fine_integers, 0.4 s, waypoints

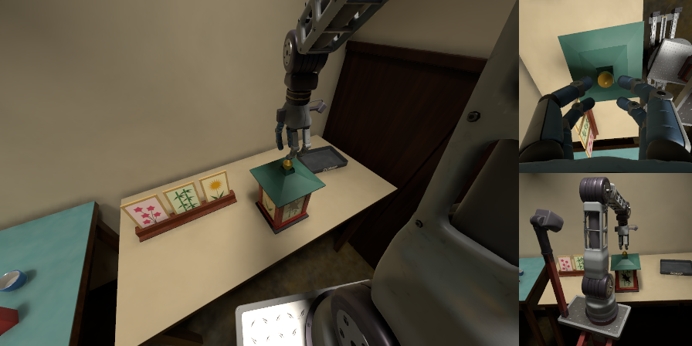R 706 11 1087, 1 0 -100, -98 -21 -1, 34, tips 18 -25 146, 18 25 146, -18 25 146, -18 -25 146. Base. Head -9 43. Camera 286 177 1403, 72 -12 -69, -16 -99 0
70576,1083,108729,-24439,19655,-85,3409,1842,-2486,14649,1842,2523,14612,-1842,2522,14611,-1842,-2525,14611,0,0,0,-1639,7551

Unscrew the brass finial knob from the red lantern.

70642,967,103945,-24473,19693,49,2018,1842,-1610,14646,1842,1854,14610,-1842,1853,14610,-1842,-1855,14610,-11,25,1,-1649,7548
